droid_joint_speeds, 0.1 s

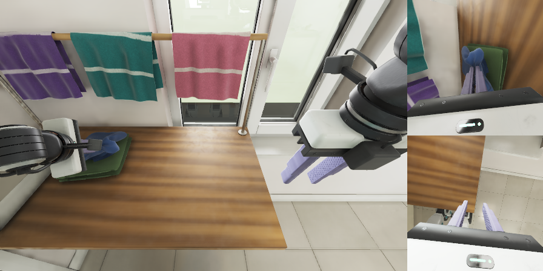R joints 121 57 -93 134 -71 93 -102, 333 -201 192, 17 0 -98, 0 -100 0, 46. L joints 109 75 -117 133 -139 72 -5, 500 354 106, 68 21 -70, -67 -20 -71, 5. Torso joints 272. Base. Head 0 42. Camera 154 0 468, 74 0 -67, 0 -100 0

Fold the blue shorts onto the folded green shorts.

[0.00, 0.00, 0.00, 0.00, 0.00, 0.00, 0.00, 0.64, 0.21, 0.09, 0.18, -0.06, 0.50, 0.03, -0.43, 1.00, 0.000, 0.000, 0.000, 0.00, 0.00, 0.00]
